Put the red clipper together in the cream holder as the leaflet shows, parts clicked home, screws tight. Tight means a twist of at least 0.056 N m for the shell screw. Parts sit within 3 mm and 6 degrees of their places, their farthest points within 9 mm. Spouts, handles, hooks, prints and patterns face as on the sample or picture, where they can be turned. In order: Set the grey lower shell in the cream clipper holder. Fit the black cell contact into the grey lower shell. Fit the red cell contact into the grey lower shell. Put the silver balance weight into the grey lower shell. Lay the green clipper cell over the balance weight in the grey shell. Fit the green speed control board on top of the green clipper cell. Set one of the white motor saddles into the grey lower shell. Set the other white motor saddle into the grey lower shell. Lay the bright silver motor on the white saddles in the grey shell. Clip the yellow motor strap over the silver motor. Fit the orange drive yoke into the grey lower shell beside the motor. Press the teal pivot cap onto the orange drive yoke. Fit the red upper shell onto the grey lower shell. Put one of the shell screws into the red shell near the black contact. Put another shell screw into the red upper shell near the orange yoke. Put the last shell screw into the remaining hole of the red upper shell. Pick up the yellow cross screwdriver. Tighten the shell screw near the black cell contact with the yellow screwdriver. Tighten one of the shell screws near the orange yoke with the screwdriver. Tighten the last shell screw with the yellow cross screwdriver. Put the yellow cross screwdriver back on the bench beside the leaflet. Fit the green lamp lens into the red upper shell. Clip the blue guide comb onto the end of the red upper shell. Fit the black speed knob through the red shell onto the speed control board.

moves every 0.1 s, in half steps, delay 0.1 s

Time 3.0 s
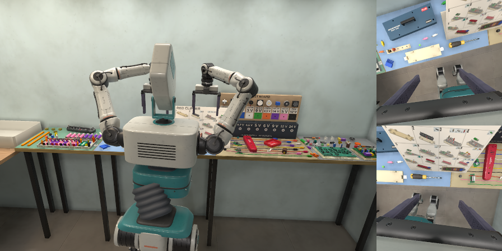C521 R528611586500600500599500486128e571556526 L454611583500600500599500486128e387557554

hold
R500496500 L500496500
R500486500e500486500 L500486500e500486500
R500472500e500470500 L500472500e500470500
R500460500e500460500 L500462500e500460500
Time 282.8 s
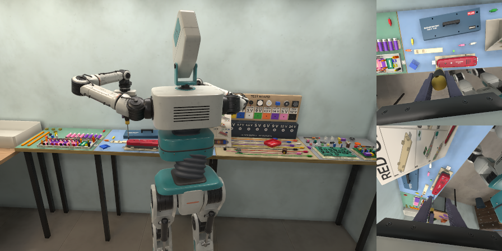C521 R472620614434573484524500403044e586598616 L405625604500600500600500504035e369562539

L494512501498584499500
L496512502500584500500
L496512502500584500500
L496512502500584500500e499508502
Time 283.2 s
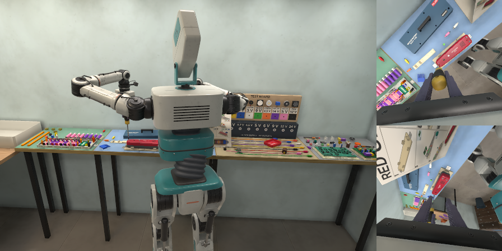C521 R472620614434573484524500403044e586598616 L405625605500600500578500438035e368564539

L496512502500584500500e500502500
L498512503500584500500
L498512503500584500500
L499512504500584500500
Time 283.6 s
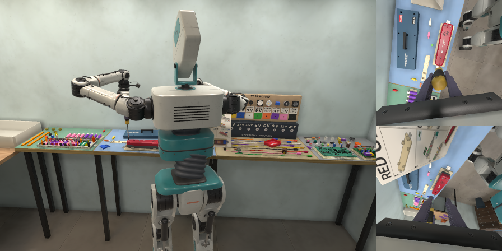C521 R472620614434573484524500403044e586598616 L404625605500600500526500403035e368564539

L499512504500584500500
L499512504500584500500e501502503
L499512504500584500500e501502503
L502512504500584500500e499506502
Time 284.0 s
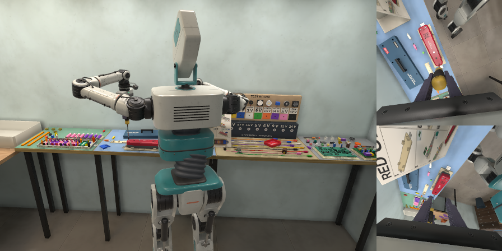C521 R472620614434573484524500403044e586598616 L404625606500600500464500407035e369565541

L501512503500584500500e499508502
L501512503499584497500e499508502
L502512501499582497500e499508502
L504512501500578500500e499508502
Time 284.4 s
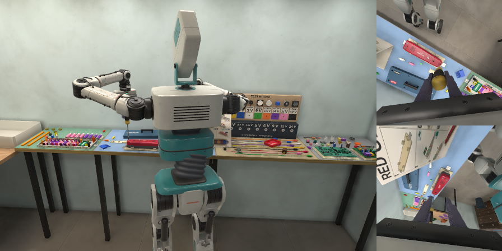C521 R472620614434573484524500403044e586598616 L405625607500600500415500447035e369566542

L503512499500550500500e499508502
Le498504499
hold
hold
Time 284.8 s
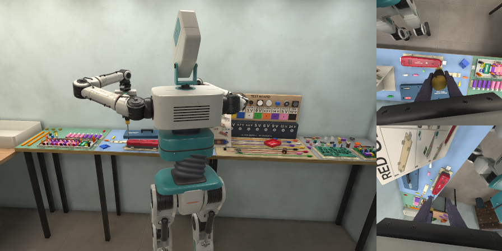C521 R472620614434573484524500403044e586598616 L405625607499600500402499481035e369566542

L500500500500494500500
L498492499500484500500
L497488501501458498500
L496492499501432498500
